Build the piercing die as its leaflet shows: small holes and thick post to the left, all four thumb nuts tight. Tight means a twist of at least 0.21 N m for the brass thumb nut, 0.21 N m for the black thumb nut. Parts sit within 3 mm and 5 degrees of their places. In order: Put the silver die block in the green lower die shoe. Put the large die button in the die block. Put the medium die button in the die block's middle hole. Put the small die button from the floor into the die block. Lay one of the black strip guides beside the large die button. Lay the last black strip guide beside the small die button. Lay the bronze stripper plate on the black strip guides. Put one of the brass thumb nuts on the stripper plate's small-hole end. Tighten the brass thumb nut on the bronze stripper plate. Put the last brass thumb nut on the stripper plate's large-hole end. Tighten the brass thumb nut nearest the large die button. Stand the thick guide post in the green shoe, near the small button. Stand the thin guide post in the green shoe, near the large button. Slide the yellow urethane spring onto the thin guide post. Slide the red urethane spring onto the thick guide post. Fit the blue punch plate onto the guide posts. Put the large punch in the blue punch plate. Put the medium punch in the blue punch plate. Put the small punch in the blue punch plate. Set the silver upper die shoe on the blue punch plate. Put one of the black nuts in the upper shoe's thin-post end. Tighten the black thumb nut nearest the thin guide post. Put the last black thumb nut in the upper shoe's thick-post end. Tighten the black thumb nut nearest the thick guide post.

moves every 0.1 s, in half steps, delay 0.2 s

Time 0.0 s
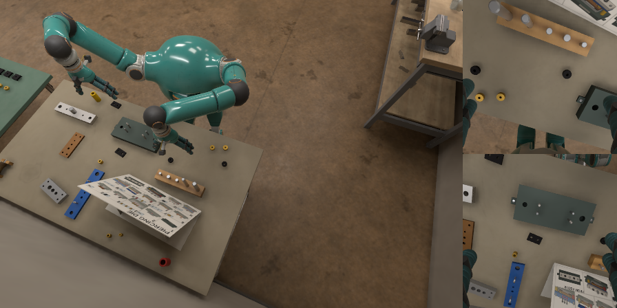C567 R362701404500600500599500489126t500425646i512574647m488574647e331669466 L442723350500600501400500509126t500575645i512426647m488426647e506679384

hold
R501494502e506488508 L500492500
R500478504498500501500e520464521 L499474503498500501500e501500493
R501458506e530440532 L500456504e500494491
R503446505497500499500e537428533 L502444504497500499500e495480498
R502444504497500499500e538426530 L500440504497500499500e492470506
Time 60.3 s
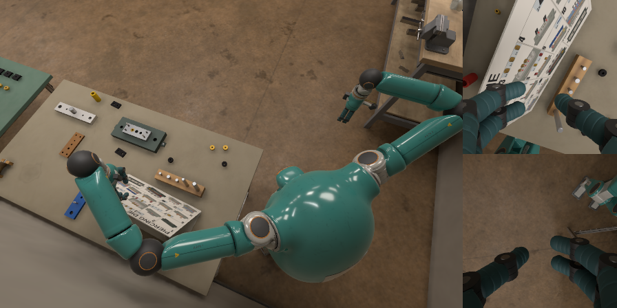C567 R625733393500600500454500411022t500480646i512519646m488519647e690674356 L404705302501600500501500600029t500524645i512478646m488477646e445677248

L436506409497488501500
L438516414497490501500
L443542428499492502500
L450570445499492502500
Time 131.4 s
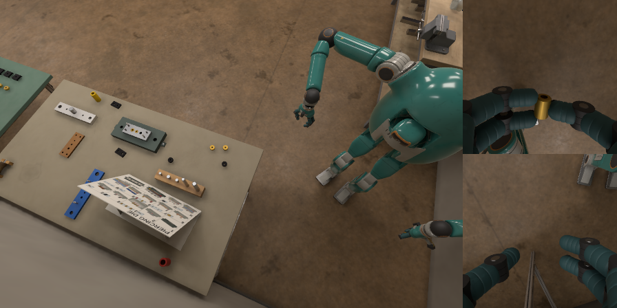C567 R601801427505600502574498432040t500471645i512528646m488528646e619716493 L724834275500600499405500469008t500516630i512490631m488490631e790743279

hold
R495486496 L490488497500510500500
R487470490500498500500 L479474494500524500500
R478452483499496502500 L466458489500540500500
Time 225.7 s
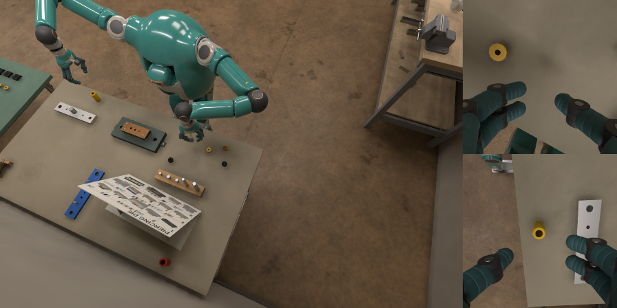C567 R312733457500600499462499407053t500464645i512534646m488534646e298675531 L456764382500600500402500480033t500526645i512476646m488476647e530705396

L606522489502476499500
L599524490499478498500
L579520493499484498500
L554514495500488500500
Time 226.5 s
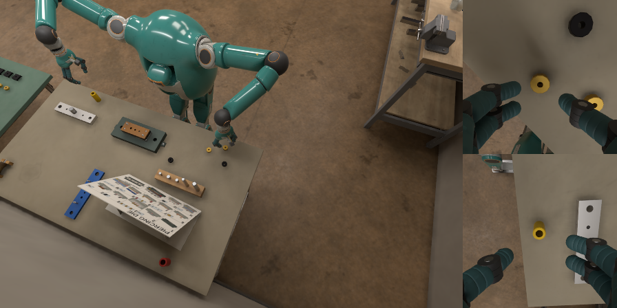C567 R312733457500600499462499407053t500464645i512534646m488534646e298675531 L492771379500600500411500454038t500528645i512473646m488473647e546683422

L498522501
L498544501
L500548500
L500538500
L500526500
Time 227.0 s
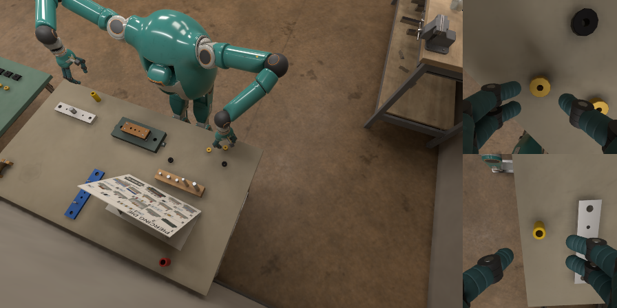C567 R312733457500600499462499407053t500464645i512534646m488534646e298675531 L492776380500600500411501454038t500528645i512473646m488473647e546686420

L500518500
L500510500
hold
hold
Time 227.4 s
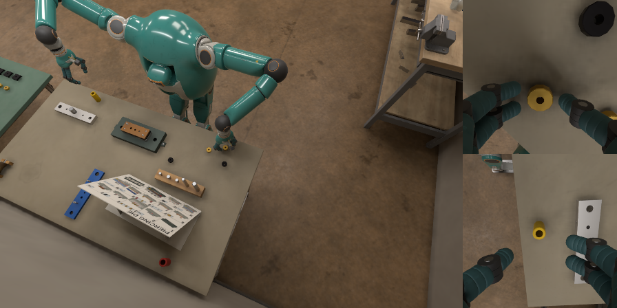C567 R312733457500600499462499407053t500464645i512534646m488534646e298675531 L492782380500600500411501454038t500528645i512473646m488473647e546690418

hold
Lt500495500i500505500m500505500
hold
Lt500495500m500505500
Lt500495500i500505500m500505500
Lt500495500i500504500m500505500
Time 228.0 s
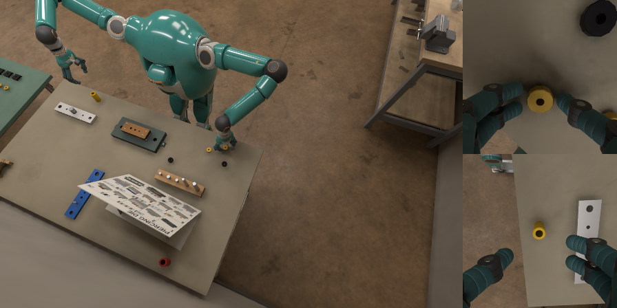C567 R312733457500600499462499407053t500464645i512534646m488534646e298675531 L492783380500600500411501454032t500525645i512476646m488476647e546690418

Lt500495500i500504500m500505500
Lt500495500i500504500m500505500
Lt500501500i500504500m500501500
Lt500501500i500504501
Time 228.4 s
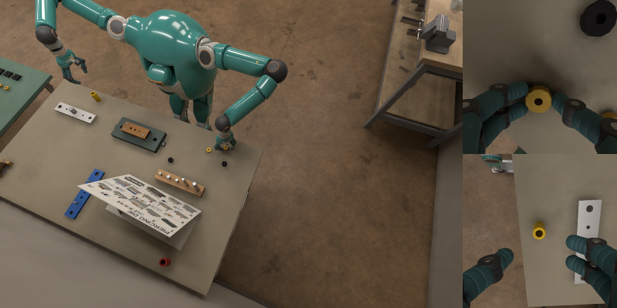C567 R312733457500600499462499407053t500464645i512534646m488534646e298675531 L492783380500600500411501454022t500520646i512481646m488481647e546690418

Lt500498499i500501500m500502499
Lt500491497i500502498m500506498
Lt500487495i500505497m500509497
Lt500489497
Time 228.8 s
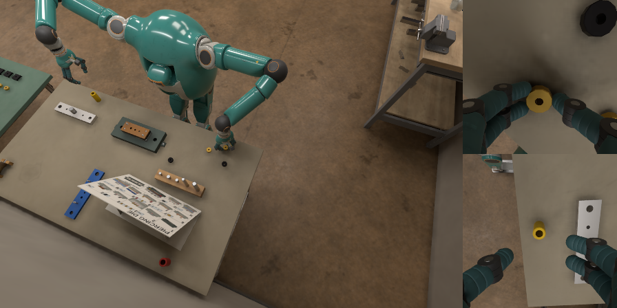C567 R312733457500600499462499407053t500464645i512534646m488534646e298675531 L492782380501600500411501454021t500521646i512483647m488481647e546690418

Li500506498
Lt500491497
Li500507498m500509497
Lt500490496
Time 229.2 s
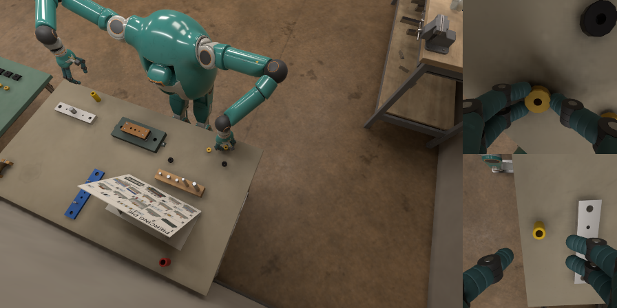C567 R312733457500600499462499407053t500464645i512534646m488534646e298675531 L492783380500600500411501454018t500518645i512483646m488481647e546690418

L500496500m500510497
L500488500
L492478501500496500500
L476470504500486500500t500489496i500508498
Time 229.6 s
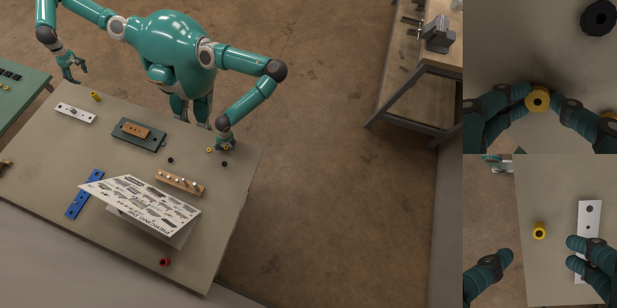C567 R312733457500600499462499407053t500464645i512534646m488534646e298675531 L492782380500600500411501454018t500518645i512483646m488481647e546690418

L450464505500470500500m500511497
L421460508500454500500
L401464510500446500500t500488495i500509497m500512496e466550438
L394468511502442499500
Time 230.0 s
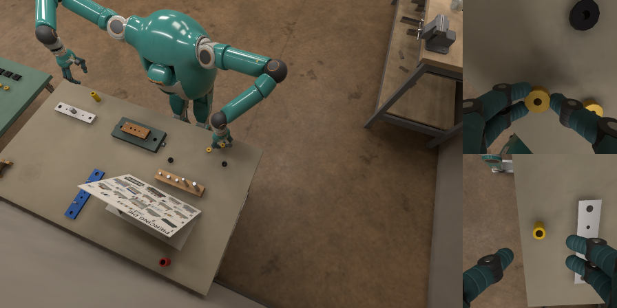C567 R312733457500600499462499407053t500464645i512534646m488534646e298675531 L487776380500600500417500444018t500517645i512483646m488481647e545690417

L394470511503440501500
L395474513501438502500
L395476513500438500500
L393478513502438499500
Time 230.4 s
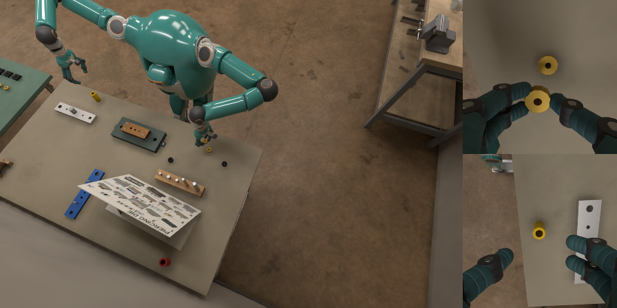C567 R312733457500600499462499407053t500464645i512534646m488534646e297675531 L464769383500600501448501415017t500517645i512483646m488482647e535702402

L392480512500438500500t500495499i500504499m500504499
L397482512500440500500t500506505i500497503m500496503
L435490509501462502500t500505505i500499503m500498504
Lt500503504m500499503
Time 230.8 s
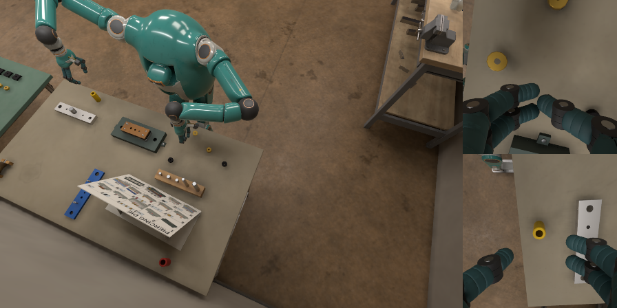C567 R312733457499600499462499407053t500464645i512534646m488534646e297675531 L441764385500600500492500400000t500506641i512492644m488493643e515712387

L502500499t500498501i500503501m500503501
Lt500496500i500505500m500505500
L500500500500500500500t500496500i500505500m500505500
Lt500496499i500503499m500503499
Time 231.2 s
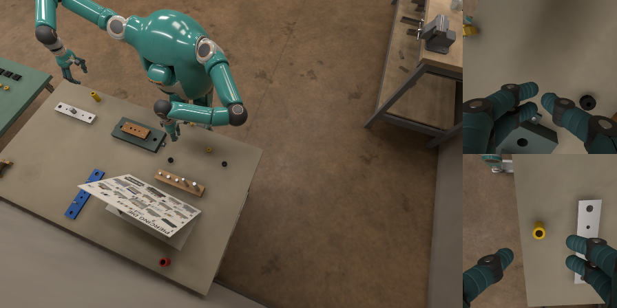C567 R312733457500600499462499407053t500464645i512534646m488534646e297675531 L432762386500600500509500400001t500509645i512491647m488491647e506713383

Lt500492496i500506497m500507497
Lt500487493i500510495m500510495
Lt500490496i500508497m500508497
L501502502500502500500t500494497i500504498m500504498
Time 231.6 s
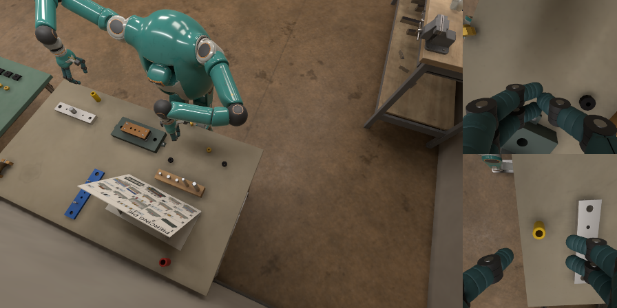C567 R312733457500600499462499407053t500464645i512534646m488534646e298675531 L432762386500600500509500400000t500506645i512495646m488495646e506713383

L504506505500506500500t500507501i500493501m500493501
L506510508500512500500t500522502i500483501m500484501
L510514513499520498500t500528502i500479501m500479501
L511518515499524498500t500524501i500477501m500477501
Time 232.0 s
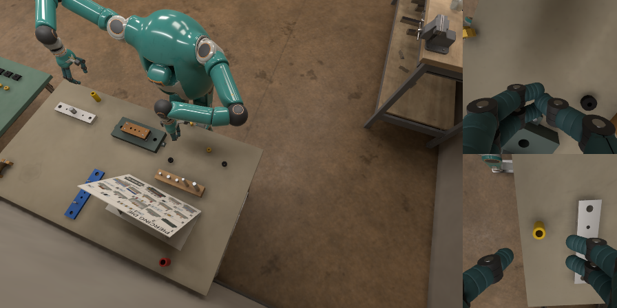C567 R312733457500600499462499407053t500464645i512534646m488534646e298675531 L432763386500600500507500400000t500503644i512496646m488496646e507714383

L511518517500526500500i500484500m500483500
L511518517500524500500
L510514513500520500500
L506510508499514498500
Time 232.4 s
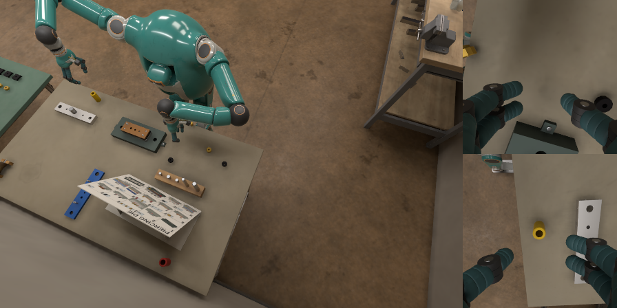C567 R312733457500600499462499407053t500464645i512534646m488534646e298675531 L435766390501600500489500401042t500532646i512472647m488472647e508715384

hold
hold
hold
B497500500
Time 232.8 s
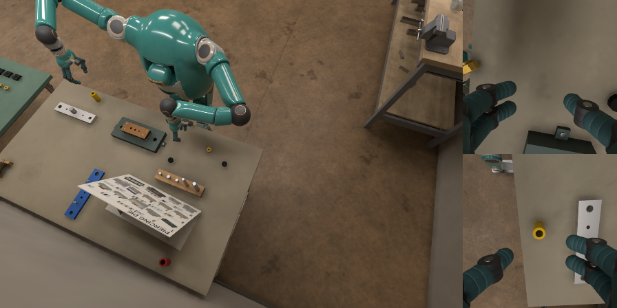C567 R312733457500600499462499407053t500464645i512534646m488534646e298675531 L436769392501600500479500402048t500533646i512468646m488468647e509716385

B486500500
B471500500
B458500499
B453501499
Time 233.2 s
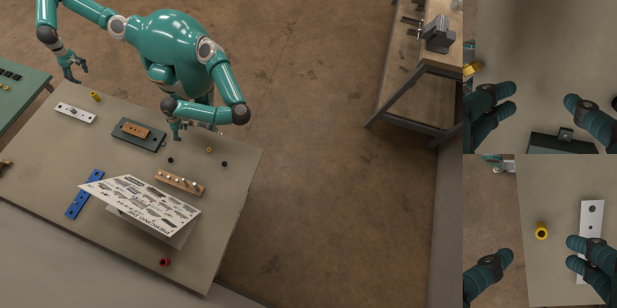C567 R313734459500600500462500407053t500464645i512534646m488534646e298675533 L437769394502600500479501402048t500533646i512468646m488468647e510716387

B455501499
B467500500
B483500500
hold
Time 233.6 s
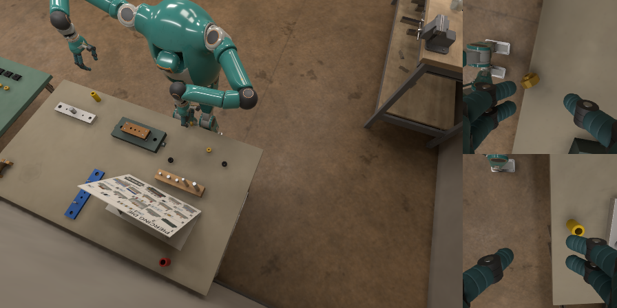C567 R321733478499600499462499408053t500464645i512534646m488534646e306675551 L445768412501600499479500402048t500533646i512468646m488468647e517716404

hold
hold
hold
L502498504
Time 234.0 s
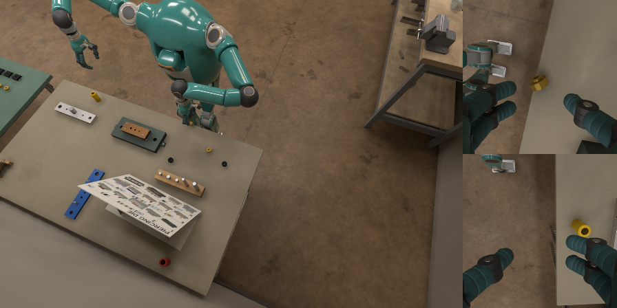C567 R322733480500600499462499408053t500464645i512534646m488534646e308675555 L446769415501600500479500402048t500533646i512468646m488468647e519716408

hold
hold
hold
hold
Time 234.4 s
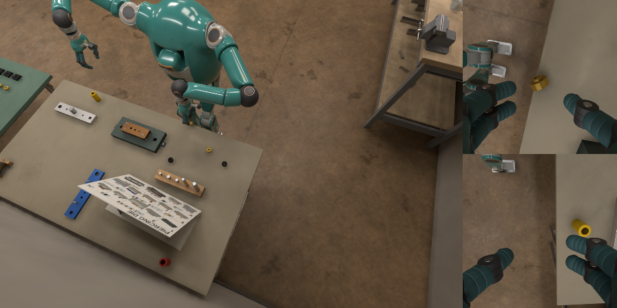C567 R322733481500600499462499408053t500464645i512534646m488534646e308675555 L446769416501600500479500402048t500533646i512468646m488468647e519716408

L500500500500520500500t500498500i500501500m500502500
L500500500500544500500t500497500i500502500
L498500501500566500500t500493498i500505499m500505499
L498500501501584502500t500497500i500501500m500502500
